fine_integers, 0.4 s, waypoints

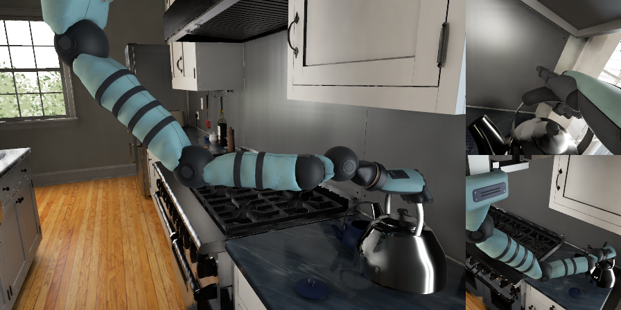R 693 -317 217, 53 8 -85, 80 -39 46, 0, tips 65 96 80, 21 39 74, 5 35 61, -11 38 60, -28 43 67. Base. Camera 43 -845 516, 34 91 -23, 93 -36 -2
69343,-31682,21679,23249,15781,7290,0,6464,9586,8002,2108,3890,7411,500,3546,6130,-1124,3797,5988,-2811,4336,6665,0,0,0

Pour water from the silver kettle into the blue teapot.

70738,-29396,22623,22727,15541,4881,0,6402,9601,8031,2115,3991,7020,500,3868,5654,-1129,3975,5692,-2822,4396,6635,4,5,1
